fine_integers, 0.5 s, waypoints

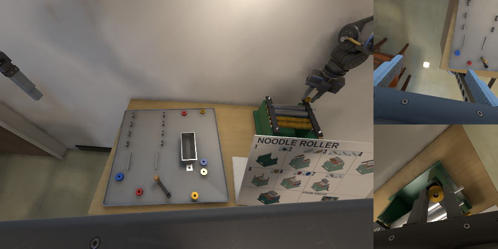R 580 -572 151, 0 0 -100, -54 -84 0, 26. L 421 400 397, 0 0 -100, -17 -98 0, 110. Base. Head -3 56. Camera 122 -4 668, 56 -3 -83, -5 -100 0
57998,-57226,15109,-30154,8748,-13,2589,42090,40028,39657,31279,-2732,9,11000,0,0,0,-546,9779

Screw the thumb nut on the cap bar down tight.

57887,-57118,15073,-27056,15944,-15,4088,42032,40025,39563,31276,-2730,3,11000,1,0,-3,-554,9774
